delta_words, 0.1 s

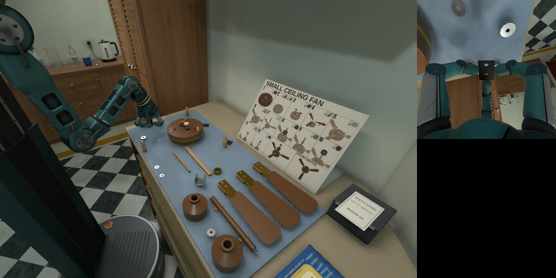R -303 493 843, -22 87 45, -92 -33 20, 28, tips 0 -24 136, 21 12 136, -17 10 135. Base. Camera 566, -1 58 81, 100 2 0

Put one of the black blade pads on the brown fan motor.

R right 2 up 1 away 3 tipaway 6 cw 19 tipleft 7 close 15t500505498i493495495m503498498 B500500500
